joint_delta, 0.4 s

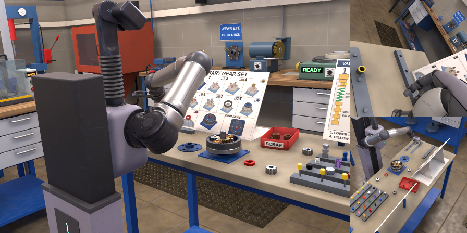R joints 129 1 70 98 -89 -54 72, 434 192 890, 0 -1 -100, 88 47 -1, 16, tips 12 20 104, 13 59 105, 5 37 62, -8 34 56. Torso joints 606. Base. Camera -599 -863 1268, 71 66 -24, 67 -74 -6

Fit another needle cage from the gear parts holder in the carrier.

R461351520364512513465499t500500500i500500500m500500500r500500500 B500500500
